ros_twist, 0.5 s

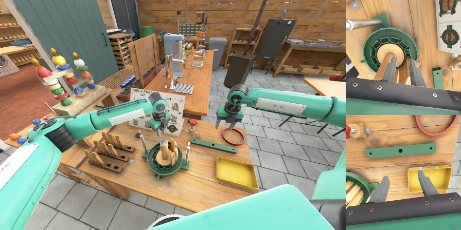R 482 -390 222, 0 0 -100, -41 -91 0, 60. L 554 -56 188, 0 -1 -100, 58 -81 1, 27. Base. Camera 137 -22 695, 72 -17 -67, -24 -97 0

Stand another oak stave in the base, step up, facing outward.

right_twist: {linear: {x: 0.000, y: 0.000, z: 0.000}, angular: {x: 0.00, y: 0.00, z: 0.00}}
right_gripper: {position: 0.060}
left_twist: {linear: {x: 0.073, y: 0.216, z: 0.012}, angular: {x: -0.01, y: 0.00, z: 0.34}}
left_gripper: {position: 0.027}
cmd_vel: {linear: {x: 0.000, y: 0.000}, angular: {z: 0.000}}
